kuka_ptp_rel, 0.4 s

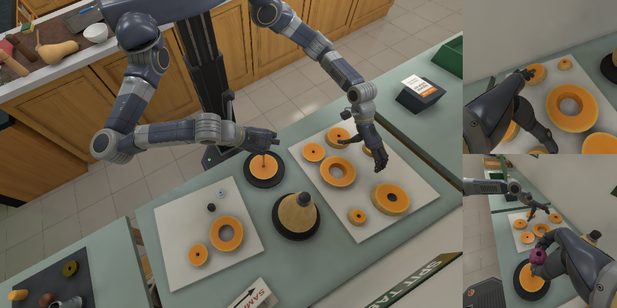R joints 43 74 -83 103 93 -58 17, 416 -3 252, -34 31 -89, 68 74 0, 36, tips 15 21 124, 24 71 125, 6 73 125, -10 43 56, -22 42 51. L joints 67 47 -79 78 53 -46 18, 582 301 81, 11 -32 -94, -99 -14 -6, 96, tips 15 35 108, 21 -129 108, 4 -129 109, -13 -129 106, -30 -122 87. Torso joints 636. Base. Camera 757 -198 866, -48 11 -87, 45 88 -14

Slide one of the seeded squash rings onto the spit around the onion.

R: PTP_REL {A1 1.48, A2 -6.98, A3 -7.63, A4 -2.62, A5 -5.21, A6 5.51, A7 -5.33}
R: GRIP(20.5)
L: PTP_REL {A1 -4.28, A2 2.59, A3 0.00, A4 -4.74, A5 15.94, A6 -0.74, A7 -19.71}
L: SET_thumb({thumb_x -0.1, thumb_y -2.4, thumb_z 1.1})
L: SET_index({index_x -0.1, index_y 1.1, index_z 1.2})
L: SET_middle({middle_x 0.0, middle_y 1.5, middle_z 1.3})
